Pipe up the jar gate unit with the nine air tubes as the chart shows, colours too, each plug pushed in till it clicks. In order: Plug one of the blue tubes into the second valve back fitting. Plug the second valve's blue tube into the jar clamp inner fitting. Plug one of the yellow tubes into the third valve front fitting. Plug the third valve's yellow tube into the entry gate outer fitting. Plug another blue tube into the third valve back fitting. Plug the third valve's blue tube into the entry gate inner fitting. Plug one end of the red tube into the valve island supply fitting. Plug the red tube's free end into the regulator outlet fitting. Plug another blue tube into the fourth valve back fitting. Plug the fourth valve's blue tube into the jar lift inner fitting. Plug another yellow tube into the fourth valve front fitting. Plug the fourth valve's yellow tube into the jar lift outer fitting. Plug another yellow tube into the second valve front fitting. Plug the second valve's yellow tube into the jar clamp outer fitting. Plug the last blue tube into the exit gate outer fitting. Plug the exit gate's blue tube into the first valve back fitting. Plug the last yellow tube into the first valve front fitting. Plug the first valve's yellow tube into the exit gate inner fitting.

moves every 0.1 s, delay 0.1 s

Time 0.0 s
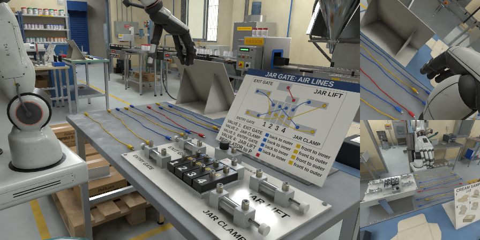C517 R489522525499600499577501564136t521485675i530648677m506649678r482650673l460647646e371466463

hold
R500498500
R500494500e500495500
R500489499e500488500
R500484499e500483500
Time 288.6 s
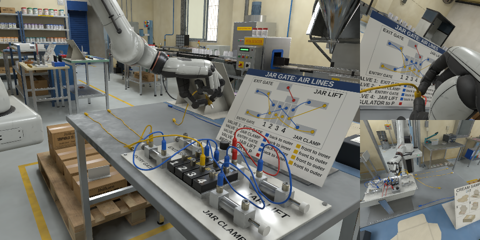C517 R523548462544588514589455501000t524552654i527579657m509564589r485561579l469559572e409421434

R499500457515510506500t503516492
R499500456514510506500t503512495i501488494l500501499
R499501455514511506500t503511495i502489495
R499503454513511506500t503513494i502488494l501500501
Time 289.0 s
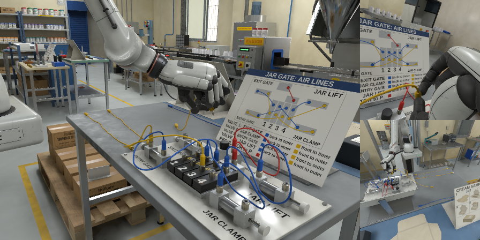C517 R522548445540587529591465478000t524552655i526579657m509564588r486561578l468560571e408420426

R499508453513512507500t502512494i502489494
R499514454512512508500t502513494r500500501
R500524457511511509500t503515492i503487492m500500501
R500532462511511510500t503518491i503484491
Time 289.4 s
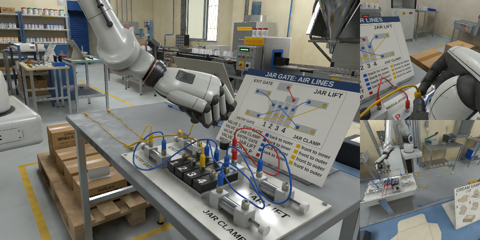C517 R521552425537584540588482457000t524551655i526579657m509564588r486562579l468560572e410421418

R499532473508508508500t503520490i503482490
R499527484504505506500t503522488i504480488
R499514493501503503500t504524487i504478486
hold
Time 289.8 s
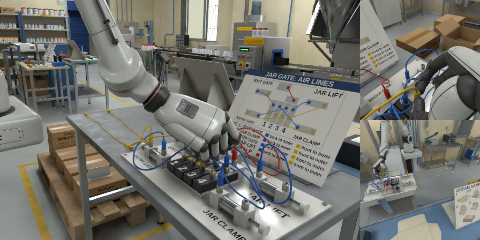C517 R521566413532582548584499446000t524552655i530579658m509564589r486561579l468560572e420427411

hold
R500499501t504520489i504481489m500500499r500500499
R500500501500500500500t503516491i503485491m500501497r499501498l500501498
Rt502511494i502490494m500501498
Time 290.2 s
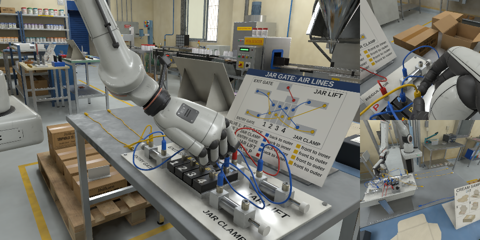C517 R521567413532582547583500445000t525552655i526579657m509564589r486561579l468560572e420428411

R499499500l501500500
Rm500499501r500500501
R497506501502500500500
R496514502503500501500
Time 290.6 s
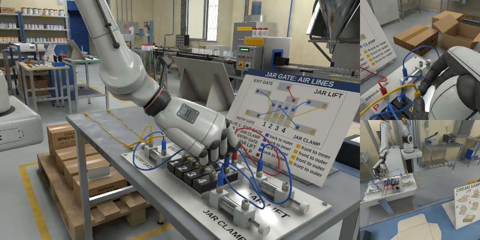C517 R521567413532582548583500445000t525552655i526579657m509565587r485562578l468560571e420428411

R497516501m500500501
R499512500501500500500
R499506500
R498502500t501511494i502488494
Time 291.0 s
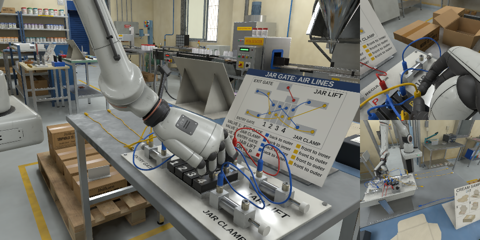C517 R520573413531581550584502445000t525552655i526579657m509564588r485562579l468560572e425431409

hold
hold
hold
hold
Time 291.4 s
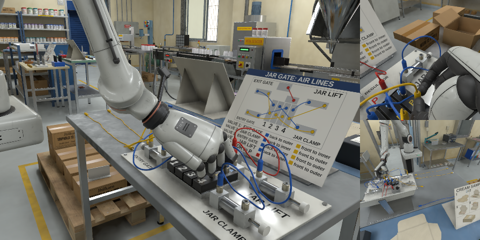C517 R520573413531581550583502445000t524551655i526579657m509564588r485562579l468560572e425432409

R499499501
R499499502
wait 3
R499500499
R499501499
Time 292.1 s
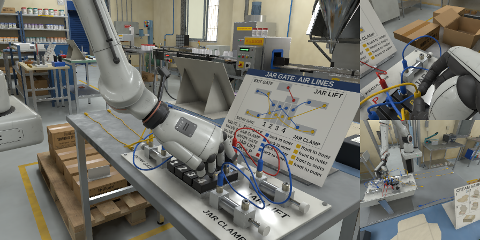C517 R520573414531581550583502445000t524551655i526579657m509564588r485562579l468560572e425432409

R499502500
R499502500
R499502500
hold
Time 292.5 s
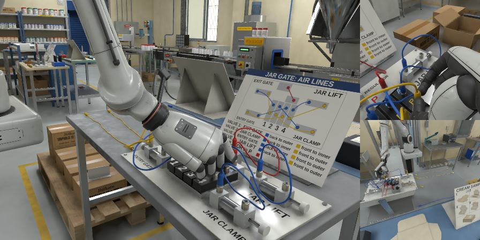C517 R520575413531581550583502445000t524551655i526579657m509564588r485562579l468560572e426432409

hold
R499503500
R499506500t502514494i503486493r500499500l501499501
R498508501t502516492i503484491
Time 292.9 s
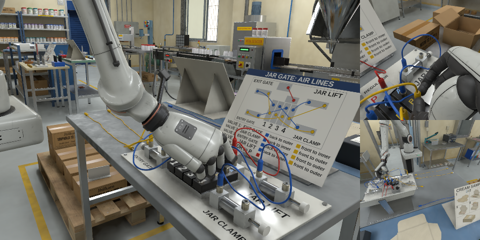C517 R520575413531581550583502445000t524552655i526579657m509564588r485562579l468560572e426433409

R498508501t502514493i503487493m500500501
R499508500t502516492i503486492
R499509500t503519490i504484490
Rt503520489i504483489
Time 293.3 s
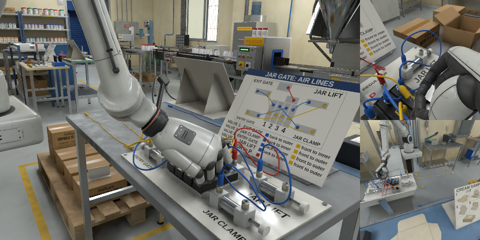C517 R519578413531581550584501445000t525557653i527572654m509564588r486561579l469559572e429435408

Rt503520489i504482489
hold
Rt503520489
R500500500500500500500
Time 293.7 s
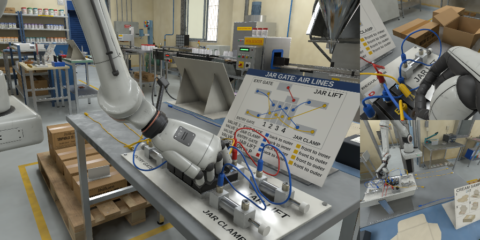C517 R519579413532582548583500445000t525558653i527572654m509564588r486561579l469559572e429435408

hold
hold
hold
Ri504481489
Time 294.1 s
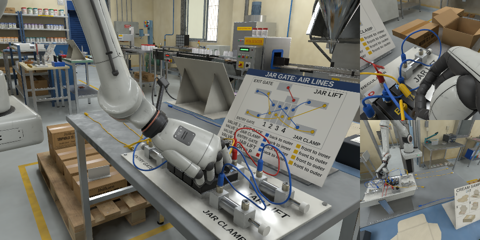C517 R519579413532582547583499445000t525558653i527572654m510564588r486561579l469559572e429435409

hold
Rt503521488i504481488
Rt503521488i504482488
Rt502513493i502490493m500500503r500499502l501499502
Rt500498498i499505499m499498510r500499506l501497508
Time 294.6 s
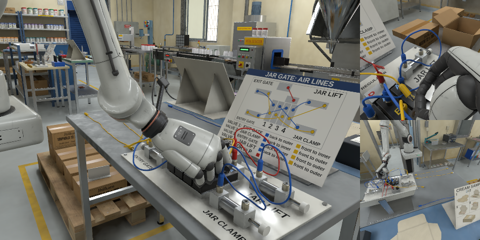C517 R519579413532582548583500445000t525558653i527572655m510564588r486561579l469559572e429435409

Rt500487501i498516501m499499514r500496510l501498507
R500500499t500486502i498516502m499500513r500497510l501498509
Rm500502510
Rm500503509
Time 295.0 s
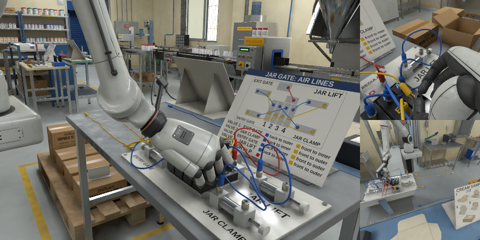C517 R519579414532582547583499445004t525548654i525586656m509560599r486557590l469556581e429435409

Rm500503508r500500502
hold
Rm500504506
Rm500505505
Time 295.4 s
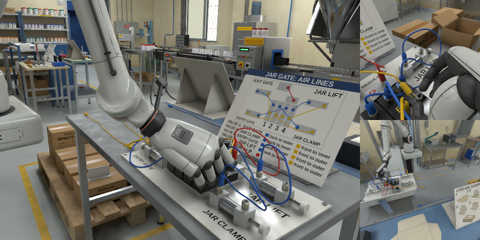C517 R518579414532582546583499444010t524543655i525590656m509559605r486557593l470555584e429435410

hold
R503498496m500505504
R501493492m499505504
R499487488m499505504
